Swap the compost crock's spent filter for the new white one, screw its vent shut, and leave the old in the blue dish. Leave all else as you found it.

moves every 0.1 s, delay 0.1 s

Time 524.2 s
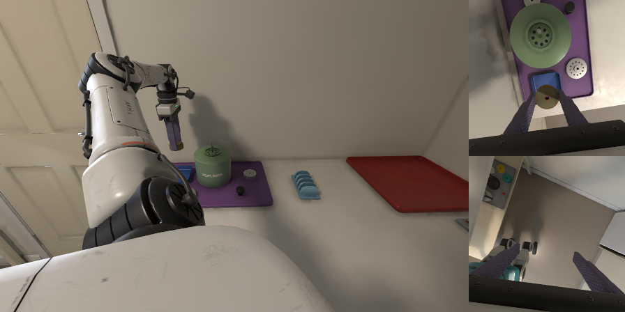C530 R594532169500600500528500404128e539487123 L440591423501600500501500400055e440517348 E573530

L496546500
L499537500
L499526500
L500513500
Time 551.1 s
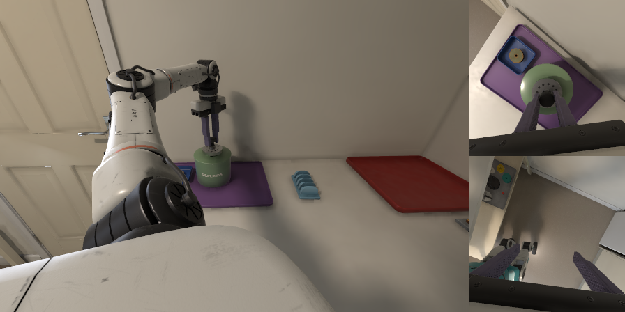C530 R594532169500600500528500404128e539487123 L477585422500600500574500568032e446523353 E573530

L500504500500552500510
L500504500500533500500
hold
hold
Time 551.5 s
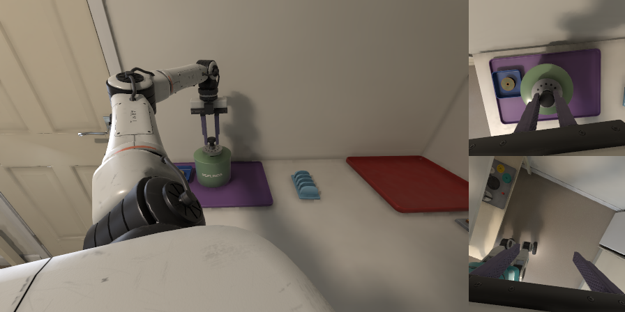C530 R594532169500600500528500404128e539487123 L477585422500600500600500503032e446524354 E573530

hold
hold
hold
L500499500
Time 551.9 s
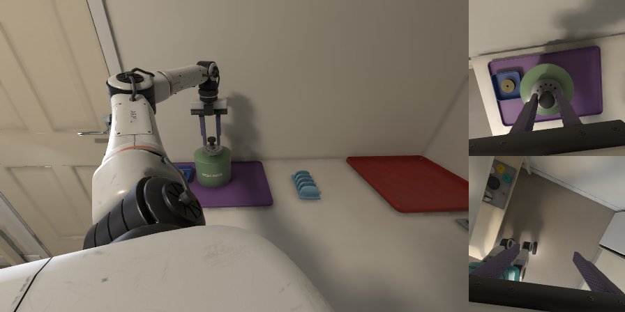C530 R594532169500600500528500404128e539487123 L477586421500600500600500503042e446525353 E573530

hold
hold
L500499500500477500500e500502501
L500499500500454500500
L500499500500446500500
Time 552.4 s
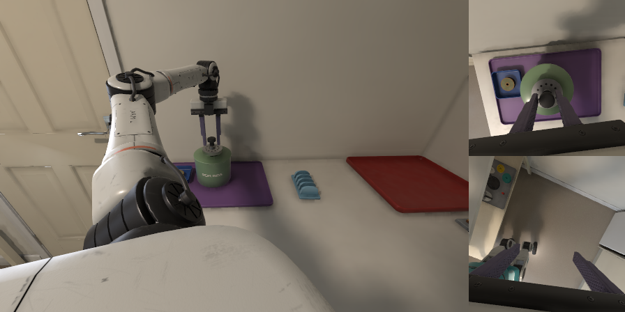C530 R594532169500600500528500404128e539487123 L477586421500600500599500517042e446525353 E573530

L500499500500445500500
L500499500500444500500
L500499500500444500500
L500499500500445500500
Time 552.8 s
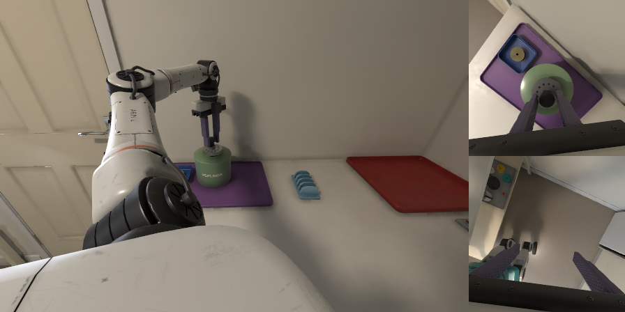C530 R594532169500600500528500404128e539487123 L477586421500600500554500584042e446523353 E573530

L500499500500445500500e501499500
L500500500500445500500
L500501500500445500500
L500500501500445500500
